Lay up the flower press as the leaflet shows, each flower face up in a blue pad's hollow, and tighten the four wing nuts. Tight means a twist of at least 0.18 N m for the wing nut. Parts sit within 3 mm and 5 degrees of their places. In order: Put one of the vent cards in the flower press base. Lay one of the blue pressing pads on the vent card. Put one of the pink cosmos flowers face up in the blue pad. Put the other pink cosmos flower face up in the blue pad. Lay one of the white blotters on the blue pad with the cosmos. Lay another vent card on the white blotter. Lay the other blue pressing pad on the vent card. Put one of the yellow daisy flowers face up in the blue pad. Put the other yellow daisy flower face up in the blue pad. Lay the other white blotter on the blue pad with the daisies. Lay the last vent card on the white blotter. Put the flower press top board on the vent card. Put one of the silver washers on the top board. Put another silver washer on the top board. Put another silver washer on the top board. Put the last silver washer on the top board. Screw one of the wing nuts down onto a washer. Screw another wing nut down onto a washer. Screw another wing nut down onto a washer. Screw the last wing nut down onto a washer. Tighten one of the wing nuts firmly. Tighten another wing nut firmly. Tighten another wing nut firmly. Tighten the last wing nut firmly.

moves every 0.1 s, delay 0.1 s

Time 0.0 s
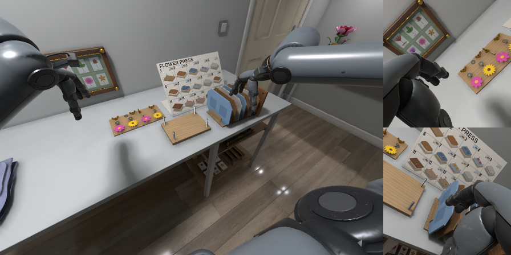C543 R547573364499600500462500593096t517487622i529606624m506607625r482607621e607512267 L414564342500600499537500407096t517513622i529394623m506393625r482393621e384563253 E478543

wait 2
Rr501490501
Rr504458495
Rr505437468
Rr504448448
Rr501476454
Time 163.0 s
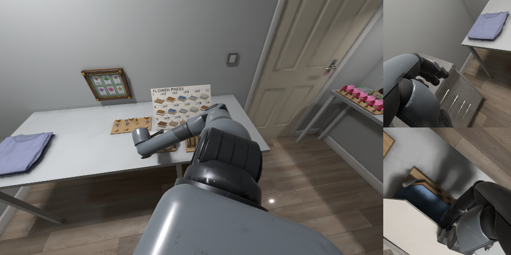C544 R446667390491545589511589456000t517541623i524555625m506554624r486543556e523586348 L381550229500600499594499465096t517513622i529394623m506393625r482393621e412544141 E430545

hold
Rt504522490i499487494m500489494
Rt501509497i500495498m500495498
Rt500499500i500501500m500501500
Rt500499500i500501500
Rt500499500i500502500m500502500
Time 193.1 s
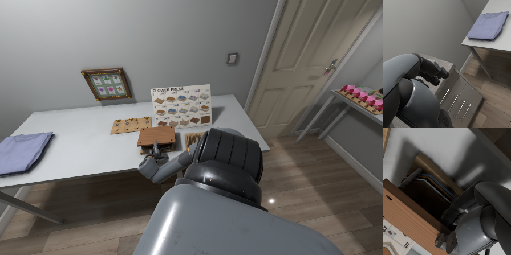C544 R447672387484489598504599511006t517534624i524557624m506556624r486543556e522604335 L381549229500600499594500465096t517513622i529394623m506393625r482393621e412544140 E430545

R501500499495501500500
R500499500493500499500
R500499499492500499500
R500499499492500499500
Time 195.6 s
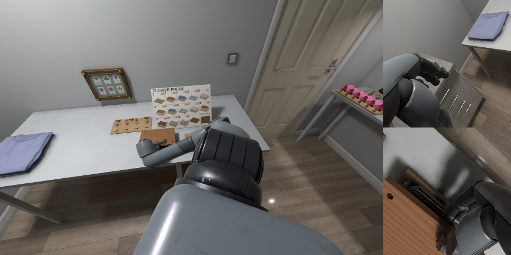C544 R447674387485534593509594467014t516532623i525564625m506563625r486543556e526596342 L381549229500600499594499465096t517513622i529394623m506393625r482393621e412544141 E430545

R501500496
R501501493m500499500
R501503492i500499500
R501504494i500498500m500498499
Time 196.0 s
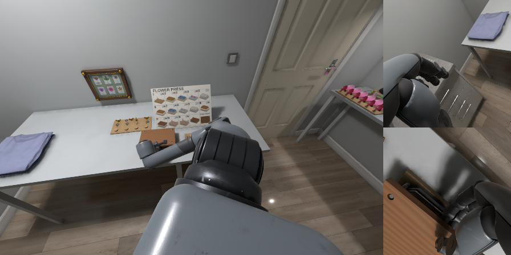C544 R447674386485534593509594467018t516531623i525566625m506565626r486543556e527596341 L381549229500600499594499465096t517513622i529394623m506393625r482393621e412544141 E430545

R501506495
R500506495m500497499
R501503492i500498499
R502499488i500498499
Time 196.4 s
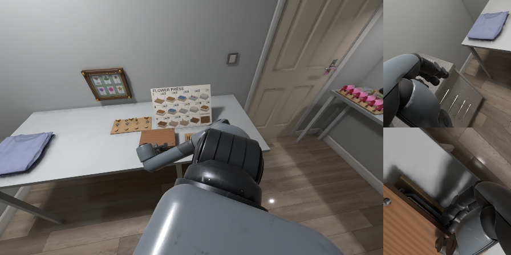C544 R447676383485534593509594467017t516531623i525565625m506564625r486543556e527597340 L381549229500600499594500465096t517513622i529394623m506393625r482393621e412544141 E430545

R502490483i500499500m500501500r500499502
R502480481t500499500r500499505
R503476485r500499505
R502478489t501499501r500499505
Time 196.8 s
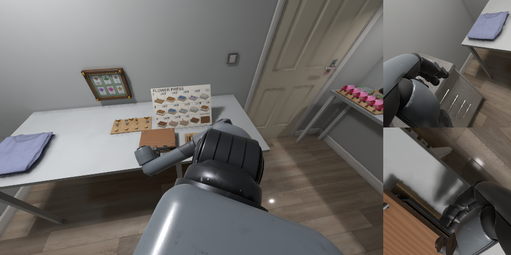C544 R448672376485534593509594467016t516531623i525564625m506564625r487542558e529596340 L381549229500600499594499465096t517513622i529394623m506393625r482393621e412544141 E430545

R501486495r500499505
Rr500499504
Rr500499503
hold
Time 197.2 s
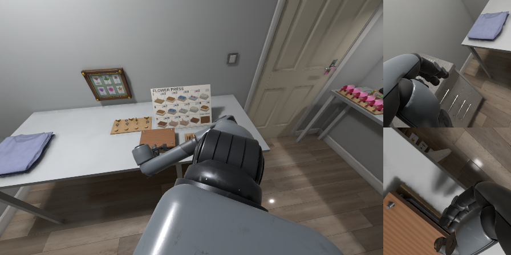C544 R449666374485534593509594467017t517530624i525563625m506564625r487541565e531594342 L381549229500600499594500465096t517513622i529394623m506393625r482393621e412544141 E430545

R499500500
R496500499498503501500r500500501
R492500498495506503500
R488500497491508505500
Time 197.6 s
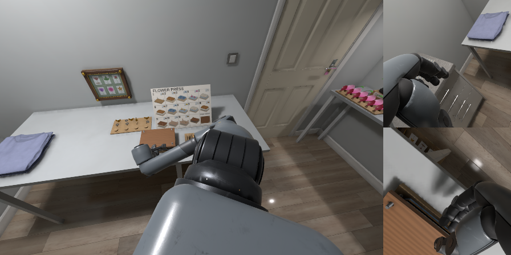C544 R448666374486535592508593465017t517530624i525563625m506564625r487540566e530594342 L381549229500600499594500465096t517513622i529394623m506393625r482393621e412544141 E430545

R484501496488510506500
R482501496488511506500
R483501496487512506500
R483500497487512507500
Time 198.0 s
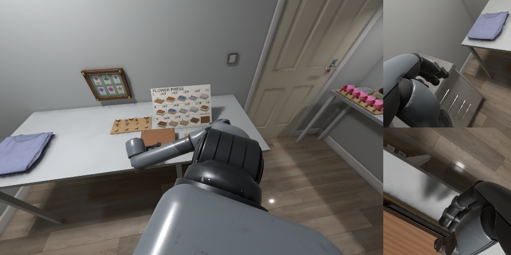C544 R442667372496549587494587451017t517530624i525563625m506564625r487540567e526597340 L381549229500600499594500465096t517513622i529394623m506393625r482393621e412544141 E430545

R483501497487512507500
R483501497488512506500
R483501497488512506500
R483501497487511507500
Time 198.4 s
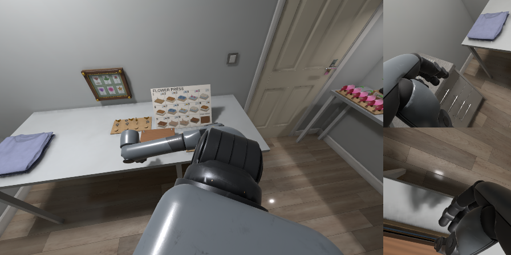C544 R434668370506565576476575438017t517530624i525563625m506564625r487540567e519600339 L381549229500600499594500465096t517513622i529394623m506393625r482393621e412544141 E430545

R483500497487511507500
R484500497488512506500
R484501497488512506500
R484501497487512507500
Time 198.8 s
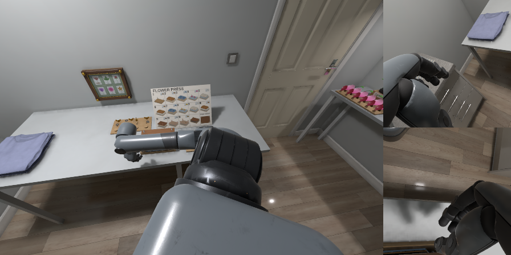C544 R427669368511579560458558431017t517530624i525563625m506564625r487540567e514602337 L381549229500600499594500465096t517513622i529394623m506393625r482393621e412544141 E430545

R483501497487512507500
R484501498488511507500
R484502497488511507500
R484502497488512506500
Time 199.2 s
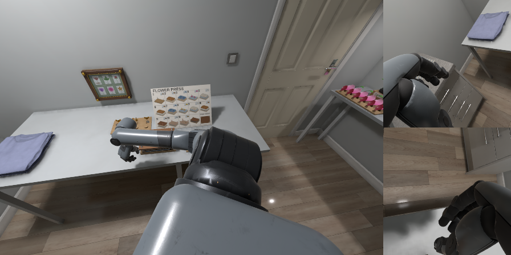C544 R420670366512590541440540431017t517530624i525563625m506564625r487540567e508604336 L381549229500600499594500465096t517513622i529394623m506393625r482393621e412544141 E430545

R484502497488512506500
R484501498487512507500
R485502498487511507500
R485502497488511507500
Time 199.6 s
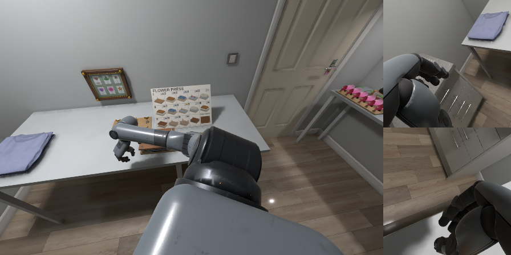C544 R413671364509597521425520437017t517530624i525563625m506564625r487540567e503606334 L381549229500600499594500465096t517513622i529394623m506393625r482393621e412544141 E430545

R486502497489511506500
R488501497491509505500
R492500499493507504500
R496501499
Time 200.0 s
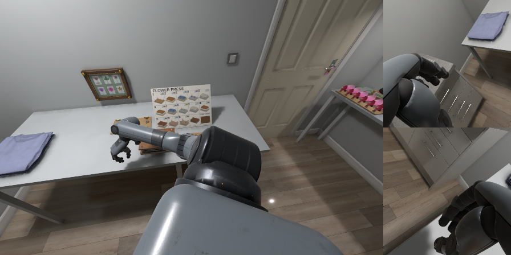C544 R406671362502600503415503448017t517530624i525563625m506564625r487540567e499606331 L381549229500600499594500465096t517513622i529394623m506393625r482393621e412544141 E430545

hold
R500500500500500500500
hold
hold
B504500498
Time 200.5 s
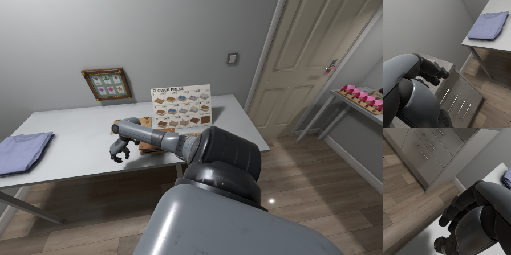C544 R405672362500600500413500451017t517530624i525563625m506564625r487540567e498607331 L381549229500600499594500465096t517513622i529394623m506393625r482393621e412544141 E430545

B512500495
B521500491
B529500487
B536499483
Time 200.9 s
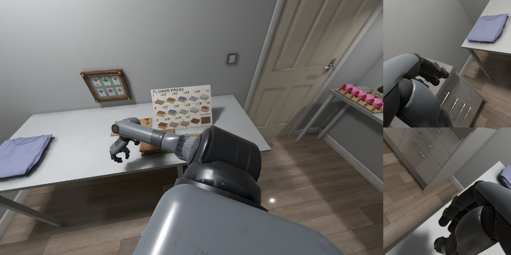C544 R404671362500600500413500451017t517530624i525563625m506564625r487540567e498607331 L381549230500600499594500465096t517513622i529394623m506393625r482393621e413544140 E430545

B543499480
B549499479
R501500501 B554499478
L499500501 B558499474
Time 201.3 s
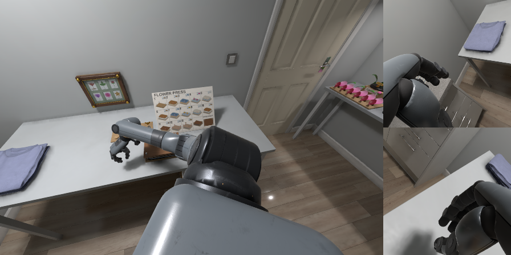C544 R405671362500600500413500451017t517530624i525563625m506564625r487540567e499607330 L381549229500600499594500465096t517513622i529394623m506393625r482393621e415544139 E430545

B562498472
B565498472
B566498472
B567498473
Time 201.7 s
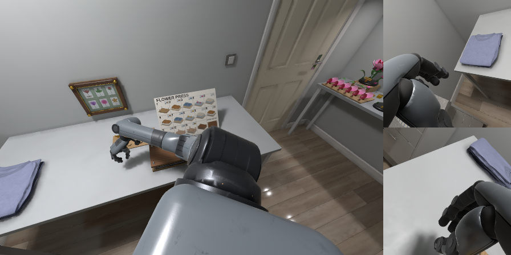C544 R405672362500600500413500451017t517530624i525563625m506564625r487540567e501607330 L381549230500600499594500465096t517513622i529394623m506393625r482393621e416544139 E430545

B566498472
B564498473
B560498474
B557499476
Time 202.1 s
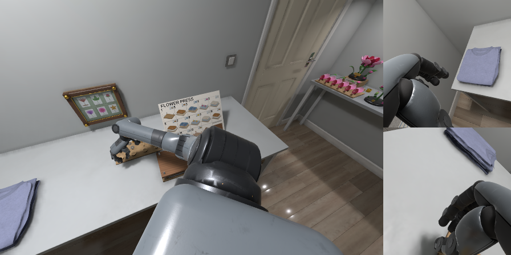C544 R405672362500600500413500451017t517530624i525563625m506564625r487540567e501607330 L381549230500600499594499465096t517513622i529394623m506393625r482393621e417544139 E430545

B552499479
B546499481
R501499499 B539499482
R501499499 L503499498 B533499486
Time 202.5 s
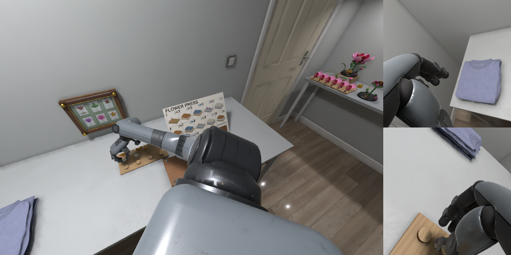C544 R406672362500600500413500451017t517530624i525563625m506564625r487540567e500607330 L381550230501600499594499465096t517513622i529394623m506393625r482393621e416544139 E430545

B525499490
B517500494
B508500498
hold
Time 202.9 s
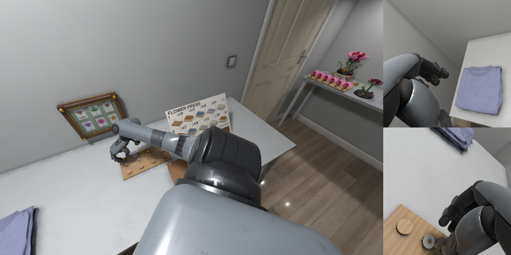C544 R405672362500600500413500451017t517530624i525563625m506564625r487540567e499607330 L381550229501600499594499465096t517513622i529394623m506393625r482393621e413544140 E430545

hold
hold
R500500500
hold
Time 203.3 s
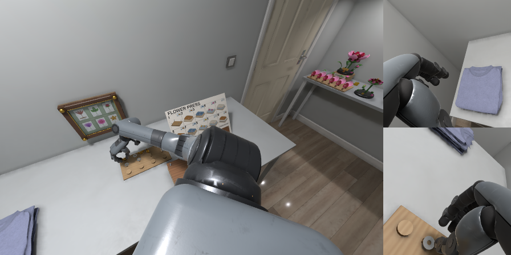C544 R405671362500600500413500451017t517530624i525563625m506564625r487540567e497607331 L381549229500600499594500465096t517513622i529394623m506393625r482393621e412544141 E430545

hold
hold
hold
Ri500501500
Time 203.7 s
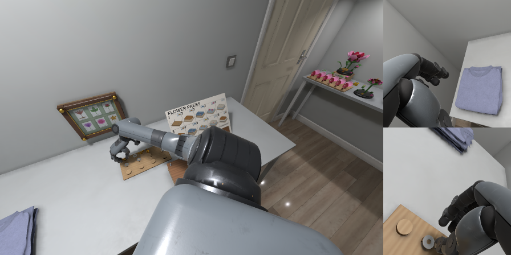C544 R405672362500600500413500451017t517530624i525563625m506564625r487540567e498607331 L381549229500600499594499465096t517513622i529394623m506393625r482393621e412544141 E430545

Rt500494501i501507502m500495497
Rt499481502i502521503m500484484
Rt500469501i503533501m500480467
Rt500467498i503533497m500488460
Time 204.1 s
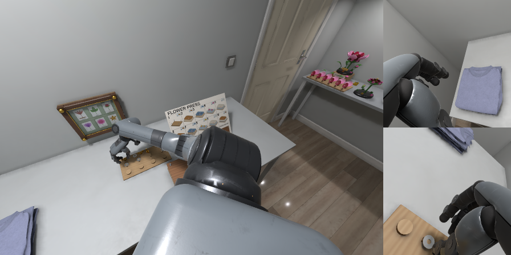C544 R405672362500600500413500451029t517519626i526578628m506553615r487540567e498607331 L381549229500600499594499465096t517513622i529394623m506393625r482393621e412544141 E430545

Rt500474496m500495470
Rt500485496
Rm500499494
Rm500500496
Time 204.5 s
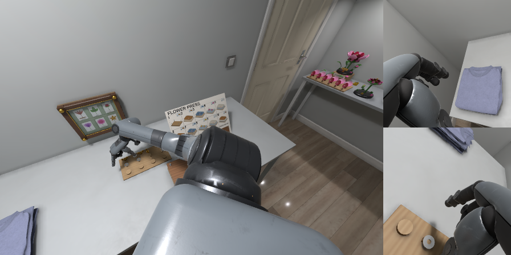C544 R405672362500600500413500451069t517489622i529604624m506543579r487540567e498607331 L381549229500600499594500465096t517513622i529394623m506393625r482393621e412544141 E430545

hold
R500500500t500510502i499496501
R500502500t500516501i499491501
R499504500t500517497i499489501
R498505500t500514491i499488498
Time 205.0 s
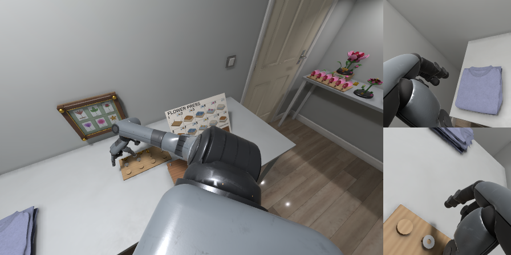C544 R405672362500600500413500451060t517496623i528600625m506544575r487540567e498607331 L381549229500600499594500465096t517513622i529394623m506393625r482393621e412544141 E430545

R498505500t500513485i499489493
R498504500t500511488i499489487
R499504500t500510493i499489486
R499504500t500503498i499490491
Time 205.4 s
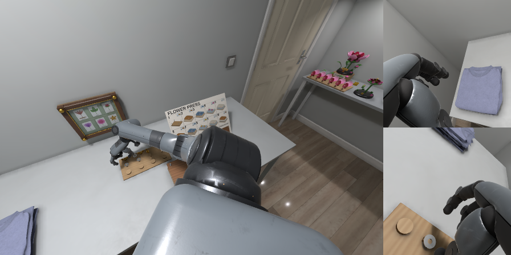C544 R404674362500600500413500451033t517514610i527583618m506544575r487540567e496607331 L381549229500600499594500465096t517513622i529394623m506393625r482393621e412544141 E430545

R499505500t500504499
R499505500i500497499
R498505500t500501499
R499505500t501503500i500496499m500500498r500500499
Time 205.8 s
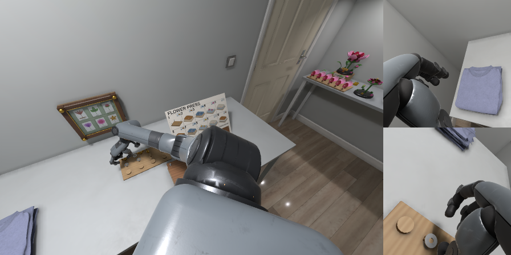C544 R404676362500600500413500451022t517520607i526574609m506544575r487540567e495606330 L381549229500600499594500465096t517513622i529394623m506393625r482393621e412544141 E430545

R500505500t500501500i500498500m500500499r500500499
R500504500i500497499
R500504500t500498500i500500501m500500501r500500501
R500505500t500499500r500500501
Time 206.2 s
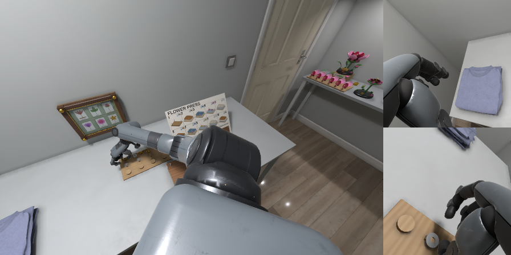C544 R403678362500600500413500451019t517522607i526571609m506544574r487540566e493606330 L381549229500600499594500465096t517513622i529394623m506393625r482393621e412544141 E430545

R500505500i500501500
R500505500t500501500
R500505500
R500504500
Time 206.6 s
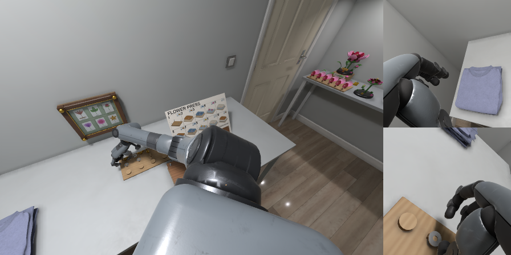C544 R403681362500600500413500451020t517521607i526571609m506544575r487540567e492606329 L381549229500600499594500465096t517513622i529394623m506393625r482393621e412544141 E430545

R500504500
hold
hold
hold
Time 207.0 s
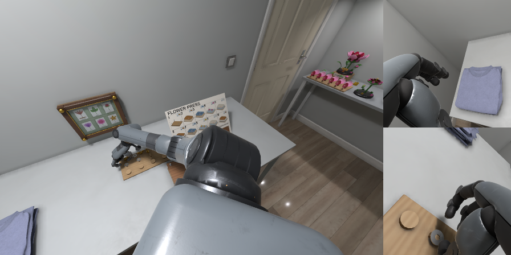C544 R403682362500600500413500451020t517522607i526571609m506544575r487540567e491606329 L381549229500600499594500465096t517513622i529394623m506393625r482393621e412544141 E430545

R500505501
R500510502
R500512502
R500510501
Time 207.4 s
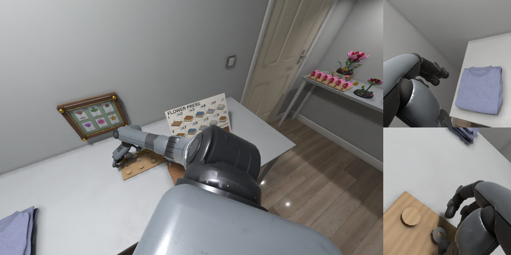C544 R403685363500600500413500451020t517522607i526571609m506544575r487540567e489606329 L381549229500600499594500465096t517513622i529394623m506393625r482393621e412544141 E430545

R500509500
R500508500
hold
R500501500
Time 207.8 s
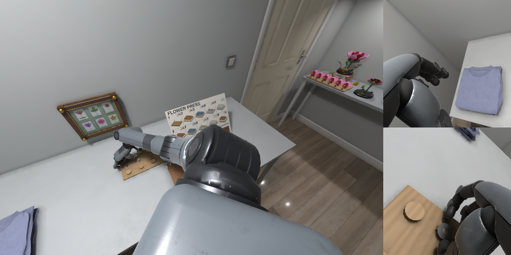C544 R403689363500600500413500451020t517522607i526571609m506544575r487540567e485604328 L381549229500600499594500465096t517513622i529394623m506393625r482393621e412544141 E430545

hold
Rt500505500i500496500
hold
Ri500496500
Ri500496500
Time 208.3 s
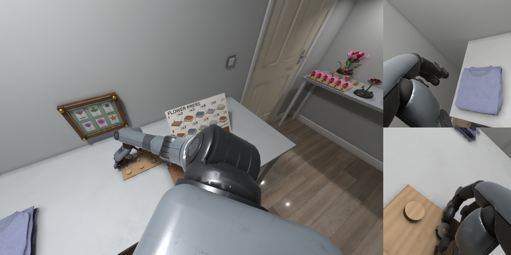C544 R403689363500600500413500451014t517525607i526568609m506544575r487540567e485604328 L381549229500600499594500465096t517513622i529394623m506393625r482393621e412544141 E430545

Ri500496500
Rt500501500i500496500
Rt500502500i500496500
Rt500503500i500496500
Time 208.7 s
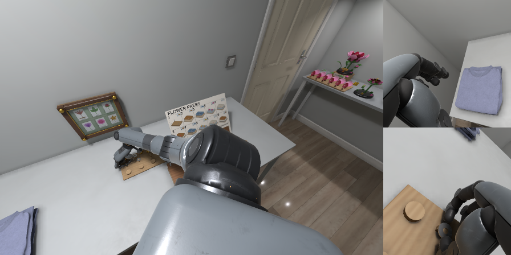C544 R403689363500600500413500451010t517527607i525564609m506544575r487540567e485604328 L381549229500600499594500465096t517513622i529394623m506393625r482393621e412544141 E430545

Rt500503500i500496500
Rt500499500i500499500
Rt500502499i500498499m500500498r500500498
Ri500498498m500500497r500500497
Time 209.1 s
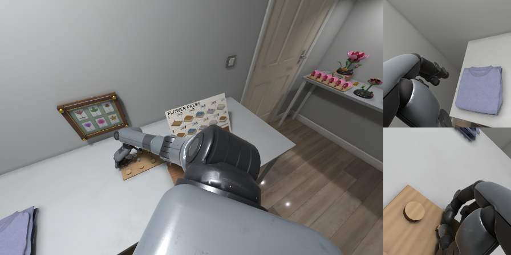C544 R403689363500600500413500451008t517528608i525561609m506544575r487540567e485604328 L381549229500600499594500465096t517513622i529394623m506393625r482393621e412544141 E430545

Rt501504499i500496499
Rm500500497r500500497
Ri500496499m500500497r500500497
Rm500500497r500500497
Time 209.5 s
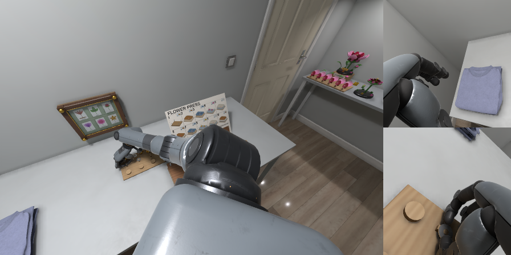C544 R403689363500600500413500451007t517528608i525561609m506544571r487540563e485604328 L381549229500600499594500465096t517513622i529394623m506393625r482393621e412544141 E430545

Rm500500497r500500497
R501498500m500500497r500500497
R501494500
R505491500t500505498m500500498r500501499
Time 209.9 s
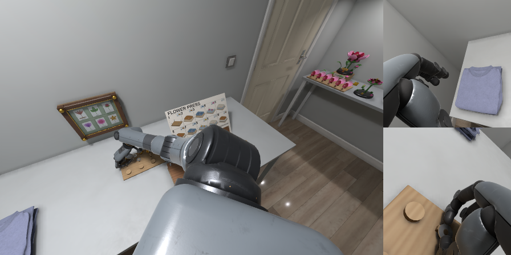C544 R403688363500600500413500451007t517528608i525561609m506544567r487540559e486605328 L381549229500600499594499465096t517513622i529394623m506393625r482393621e412544141 E430545

R513490499
R525488497
R536486496
R543486494m500501499r500501499
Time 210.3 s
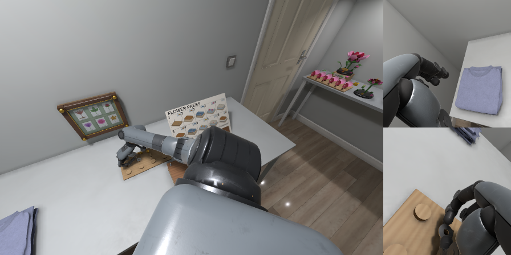C544 R411684362500600500413500451007t517529608i525561609m506544566r487541559e497608329 L381549229500600499594499465096t517513622i529394623m506393625r482393621e412544141 E430545

R546485494
R547485495
R546485494
R545485494
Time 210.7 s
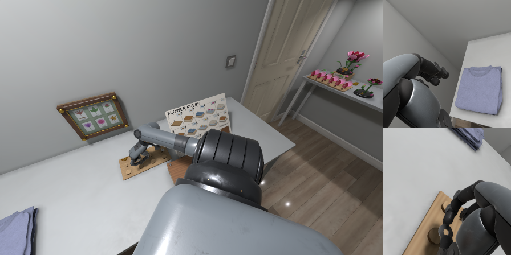C544 R431677360500600501413500451008t517529608i525561609m506545565r487542558e521611328 L381549229500600499594499465096t517513622i529394623m506393625r482393621e412544141 E430545

R546485495
R546485495
R546485495
R546486494
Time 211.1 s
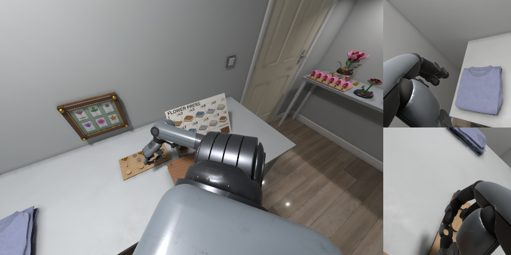C544 R451670358500600501413500451008t517529608i525561609m506545565r487542558e541608324 L381549229500600499594499465096t517513622i529394623m506393625r482393621e412544141 E430545

R545487494
R536495496
R521507497
R509512499
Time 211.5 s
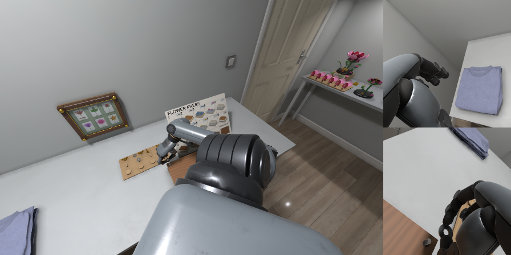C544 R468666356499600501413500451008t517529608i525561609m506545565r487542558e556602319 L381549229500600499594500465096t517513622i529394623m506393625r482393621e412544141 E430545

hold
R500502500
R500500500
hold
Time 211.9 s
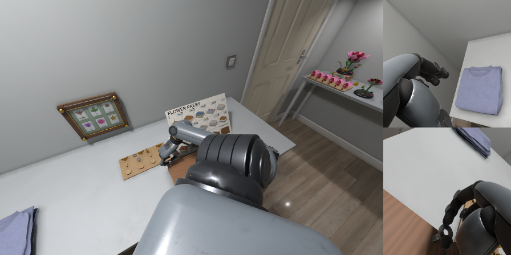C544 R470669355500600500413500451008t517529608i525561609m506545565r487542558e558603317 L381549229500600499594499465096t517513622i529394623m506393625r482393621e412544140 E430545

R502502500
R504506500
R503509500
R501509500
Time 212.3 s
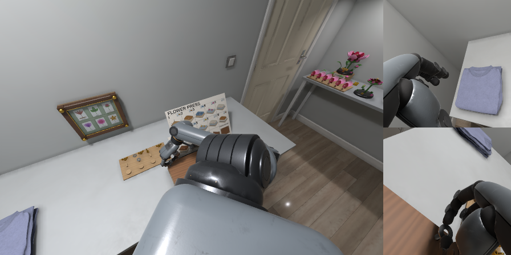C544 R471671355500600500413500451008t517529608i525561609m506545565r487542558e558603317 L381549229500600499594500465096t517513622i529394623m506393625r482393621e412544141 E430545

R499506500
hold
hold
hold
R500502499
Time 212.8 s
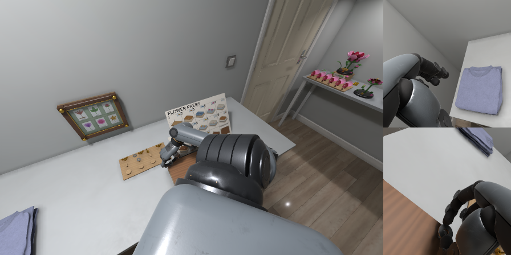C544 R471673355500600500413500451008t517529608i525561609m506545565r487542558e557603317 L381549229500600499594500465096t517513622i529394623m506393625r482393621e412544141 E430545

R498504499
R498504500
R498503500
R499503500
